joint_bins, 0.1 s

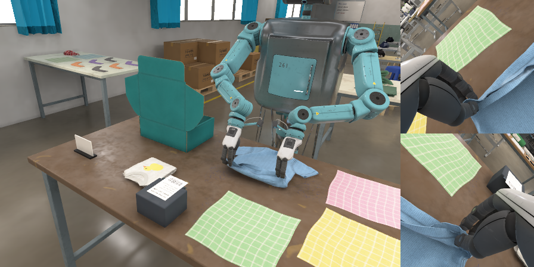R joints 56 12 -73 66 22 -58 59, 578 -57 855, 0 0 -100, 100 6 0, 0, tips 17 42 123, 22 57 125, 3 53 124. L joints 47 25 -68 85 15 -67 67, 539 134 854, 1 0 -100, -99 -10 -1, 0, tips 15 -43 122, 21 -56 124, 4 -55 123. Torso joints 391. Base. Camera 1418 345 1395, -76 -50 -42, -56 83 3

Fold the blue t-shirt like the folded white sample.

129 125 130 123 127 127 130 0 128 128 128 128 128 128 128 128 128 131 125 130 121 128 128 129 1 128 128 128 128 128 128 128 128 128 128 128 128 128
